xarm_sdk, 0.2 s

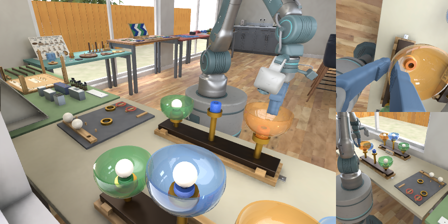R 145 444 200, 3 2 -100, 93 35 3, 6. Base. Camera 737 805 484, -43 -79 -44, -88 47 1
arm.set_servo_cartesian([144.7, 444.5, 200.4, 178.2, -0.3, 110.8])
arm.set_gripper_position(58)
base.move(0.0, 0.0, 0.0)

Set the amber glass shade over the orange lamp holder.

arm.set_servo_cartesian([144.9, 444.2, 195.2, 177.9, -0.3, 110.8])
arm.set_gripper_position(0)
